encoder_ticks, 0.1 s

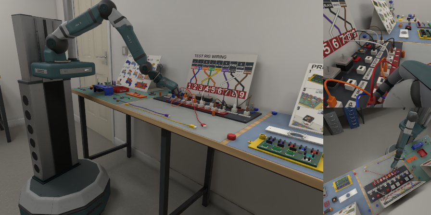R joints -26 53 98 -22 57, 653 331 56, 16 64 -75, 96 -28 -4, 1, tips 14 39 125, 15 65 126, 7 45 63. Torso joints 641. Base. Camera 1151 -693 297, -49 83 -27, 86 51 3
1752,2651,3162,1794,2699,1,14,39,125,15,65,126,7,45,63,641,0,0,2048

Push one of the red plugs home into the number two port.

1752,2650,3162,1804,2708,0,15,48,121,17,56,124,7,45,63,641,0,0,2048
